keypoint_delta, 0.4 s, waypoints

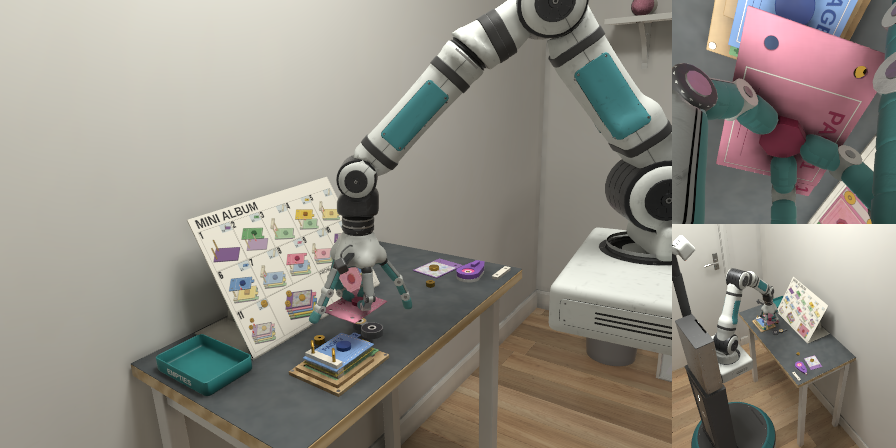R 11 447 935, -5 100 2, -28 -4 96, 24, tips 0 -20 132, 96 -31 143, 11 15 132, -13 17 133, -89 -29 145. Base. Camera 1339, -2 29 96, 100 7 0

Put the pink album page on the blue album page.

R463511443506499510518502482t500503498i504499497m498497498r502496498l499500500 B500500500
